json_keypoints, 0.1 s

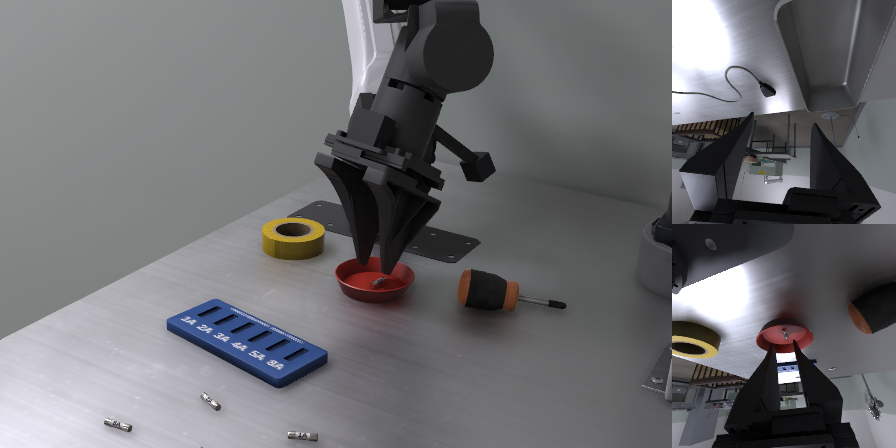R 180 -238 30, 47 -10 -88, 13 99 -4, 24. L 339 331 150, 49 -22 -84, 49 87 6, 75. Camera 862 128 381, -79 -48 -38, -53 85 3
{"right": {"points": [124.0, -226.1, 135.4, 177.4, -259.6, 31.0, 183.1, -216.0, 29.2]}, "left": {"points": [280.0, 358.2, 250.4, 362.7, 372.7, 152.4, 315.9, 290.2, 146.8]}}

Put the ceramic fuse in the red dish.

{"right": {"points": [119.7, -223.7, 164.9, 171.3, -274.2, 61.0, 181.3, -194.9, 58.2]}, "left": {"points": [280.0, 358.1, 250.4, 362.8, 372.6, 152.4, 315.9, 290.1, 146.8]}}
